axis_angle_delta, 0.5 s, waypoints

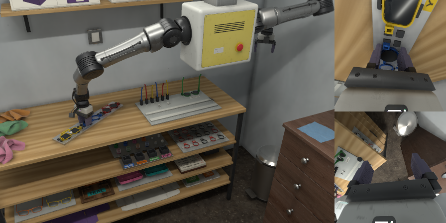R 241 -520 306, 0 0 -100, -57 -82 0, 94. L 312 616 30, -1 1 -100, 84 54 0, 41. Base. Camera -1198 810 959, 78 -36 -51, -42 -91 0

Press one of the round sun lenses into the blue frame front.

right position: 0.0 0.1 0.0; rotation: -0.17 0.57 0.81 0.2
left position: 0.0 0.0 -0.1; gripper: 5.6
base: 0.0 0.0 0.0
